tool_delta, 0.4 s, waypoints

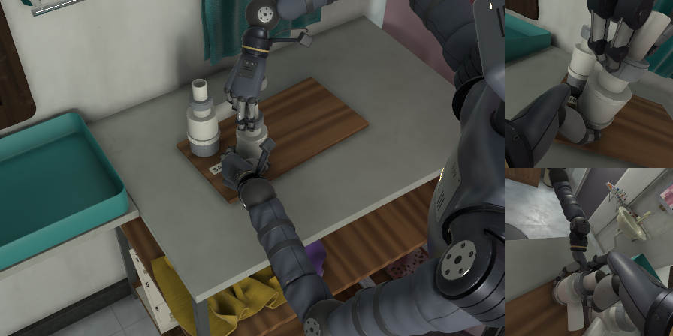R -10 990 1059, 0 100 0, -36 0 -93, 44, tips 7 17 124, 25 75 125, 7 77 125, -10 43 56, -22 42 51. L -12 1123 1058, 38 57 72, 89 -1 -47, 62, tips 14 -9 124, 24 -86 126, 6 -86 126, -10 -43 56, -22 -42 51. Base. Camera 1165, -1 74 68, 100 1 0

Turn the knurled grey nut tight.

R498499500500500499502t500498500i500502500m500502500r500499500l500500500 L499499500503500499485t507456489i498524497m499523495r500500500l500500500 B500500500
